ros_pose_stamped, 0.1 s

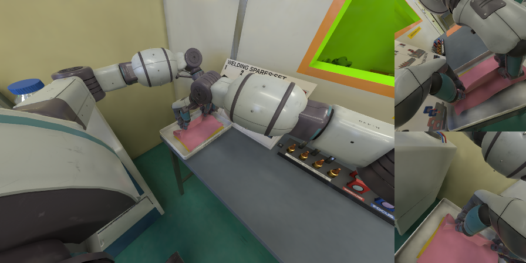R 480 449 67, 0 0 -100, -5 100 0, 0, tips 21 46 154, 30 63 155, 6 61 155. L 629 454 65, 1 1 -100, -7 100 1, 0, tips 22 -48 154, 30 -66 156, 6 -62 155. Base. Head 48 45. Camera 219 61 485, 47 53 -71, 74 -67 0
right_pose: {position: {x: 0.4801, y: 0.4491, z: 0.0665}, orientation: {x: 0.024, y: -1.000, z: -0.002, w: 0.001}}
right_gripper: {position: 0.0000}
right_thumb: {thumb_x: 0.0209, thumb_y: 0.0460, thumb_z: 0.1541}
right_index: {index_x: 0.0298, index_y: 0.0634, index_z: 0.1552}
right_middle: {middle_x: 0.0057, middle_y: 0.0609, middle_z: 0.1546}
left_pose: {position: {x: 0.6289, y: 0.4539, z: 0.0650}, orientation: {x: -0.035, y: 0.999, z: 0.004, w: 0.003}}
left_gripper: {position: 0.0000}
left_thumb: {thumb_x: 0.0215, thumb_y: -0.0484, thumb_z: 0.1545}
left_index: {index_x: 0.0299, index_y: -0.0663, index_z: 0.1558}
left_middle: {middle_x: 0.0057, middle_y: -0.0625, middle_z: 0.1549}
base: {forward: 0.0000, left: 0.0000, turn_left: 0.000}
head: {pan: 0.839, tilt: 0.785}

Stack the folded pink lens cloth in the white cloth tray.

right_pose: {position: {x: 0.4798, y: 0.4462, z: 0.0660}, orientation: {x: 0.024, y: -1.000, z: 0.007, w: 0.000}}
right_gripper: {position: 0.0001}
right_thumb: {thumb_x: 0.0222, thumb_y: 0.0582, thumb_z: 0.1505}
right_index: {index_x: 0.0292, index_y: 0.0556, index_z: 0.1524}
right_middle: {middle_x: 0.0061, middle_y: 0.0578, middle_z: 0.1532}
left_pose: {position: {x: 0.6290, y: 0.4514, z: 0.0645}, orientation: {x: -0.035, y: 0.999, z: -0.005, w: 0.003}}
left_thumb: {thumb_x: 0.0226, thumb_y: -0.0612, thumb_z: 0.1507}
left_index: {index_x: 0.0293, index_y: -0.0578, index_z: 0.1528}
left_middle: {middle_x: 0.0062, middle_y: -0.0594, middle_z: 0.1534}
base: {forward: 0.0000, left: -0.0002, turn_left: 0.000}
